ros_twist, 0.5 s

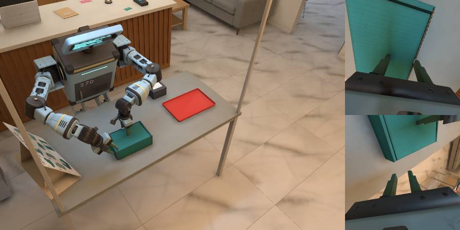R 636 -132 960, 14 57 -81, 3 82 58, 30. L 497 11 915, -4 0 -100, -100 3 4, 63. Base. Camera 1581 -467 2178, -57 44 -70, 58 81 4

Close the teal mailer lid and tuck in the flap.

right_twist: {linear: {x: -0.010, y: -0.062, z: 0.002}, angular: {x: -0.07, y: 0.00, z: -0.14}}
right_gripper: {position: 0.015}
left_twist: {linear: {x: -0.004, y: 0.016, z: 0.084}, angular: {x: 0.00, y: 0.00, z: -0.02}}
left_gripper: {position: 0.063}
cmd_vel: {linear: {x: 0.000, y: 0.000}, angular: {z: 0.000}}
